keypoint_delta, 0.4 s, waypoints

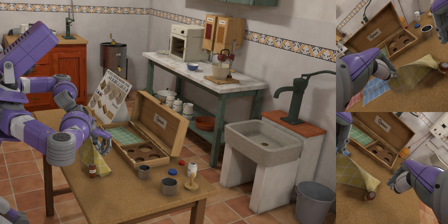R -246 736 1383, 0 100 0, 85 0 53, 0, tips 12 46 121, 23 50 126, 3 52 127, -12 50 121. L -340 735 1534, 0 100 0, -85 0 -52, 0, tips 15 -40 125, 22 -54 127, 2 -50 126, -12 -47 121. Base. Camera 877, 3 35 93, 100 -8 0

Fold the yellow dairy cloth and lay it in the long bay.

R500500500t500499500i500501501m500499500r500500500 L500500500t504465482i497522490m503511494r500500500
